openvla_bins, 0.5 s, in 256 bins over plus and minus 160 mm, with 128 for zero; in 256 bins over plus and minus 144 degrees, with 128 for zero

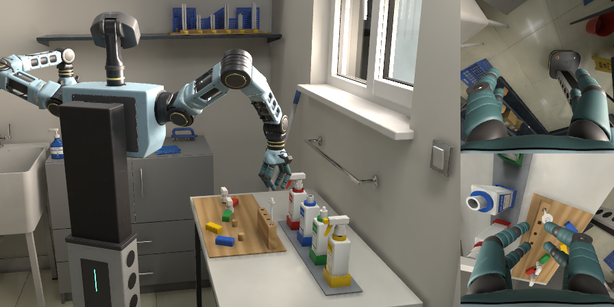R 159 110 1751, 1 96 28, -88 15 -46, 21, tips 19 -19 131, 19 18 131, -19 18 131, -19 -19 130. L -687 -193 2111, 0 96 28, 95 8 -30, 112, tips 19 66 131, 19 -66 131, -19 -66 131, -19 66 131. Base. Camera 840, 0 -96 -28

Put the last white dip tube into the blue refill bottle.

120 136 128 128 128 128 51 128 126 128 128 131 128 128 131 129 128 125 129 128 128 128 128 128 128 255 128 128 128 128 128 128 128 128 128 128 128 128 128 128 128
